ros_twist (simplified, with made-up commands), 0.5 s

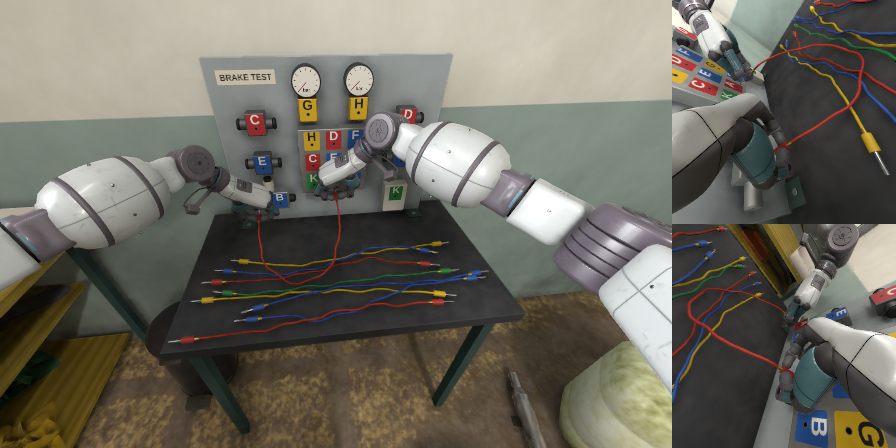R 923 -32 130, 38 0 -93, -1 100 0, 0, tips 24 44 133, 28 71 136, 9 56 78. L 909 194 71, 37 4 -93, -12 99 -1, 0, tips 24 -43 133, 27 -70 136, 9 -56 79. Base. Head -3 38. Camera 256 -4 556, 79 -3 -62, -4 -100 0

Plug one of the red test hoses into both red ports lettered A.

right_twist: {linear: {x: 0.005, y: 0.000, z: 0.000}, angular: {x: 0.00, y: -0.01, z: 0.00}}
right_gripper: {position: 0.000}
right_thumb: {thumb_x: -0.001, thumb_y: -0.005, thumb_z: 0.002}
right_index: {index_x: -0.001, index_y: 0.005, index_z: 0.002}
right_middle: {middle_x: 0.000, middle_y: 0.000, middle_z: 0.000}
left_twist: {linear: {x: 0.003, y: 0.000, z: 0.001}, angular: {x: 0.01, y: 0.00, z: -0.02}}
left_gripper: {position: 0.000}
left_thumb: {thumb_x: -0.001, thumb_y: 0.003, thumb_z: 0.001}
left_index: {index_x: -0.001, index_y: -0.003, index_z: 0.002}
left_middle: {middle_x: 0.000, middle_y: 0.000, middle_z: 0.000}
cmd_vel: {linear: {x: 0.000, y: 0.000}, angular: {z: 0.000}}
head: {pan: 0.00, tilt: 0.00}
